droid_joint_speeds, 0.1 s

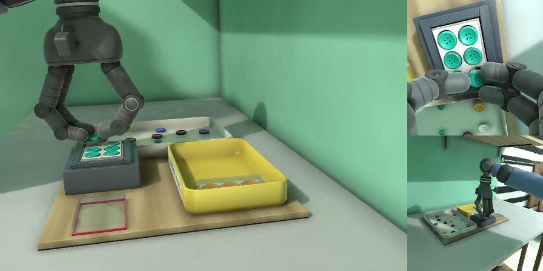R joints 7 -4 12 102 -21 -108 -126, 677 -294 64, 2 -2 -100, -70 71 -3, 10, tips 0 -17 158, 15 15 160, -15 15 160. Torso joints 930. Base. Camera 410 -862 219, 62 74 -25, 76 -65 -4

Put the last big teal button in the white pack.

[0.00, 0.01, -0.01, -0.04, 0.00, 0.03, 0.01, 0.96, 0.000, 0.000, 0.000, 0.000, 0.000, 0.000, 0.000, 0.000, 0.000, 0.000, 0.000, 0.000, 0.00]
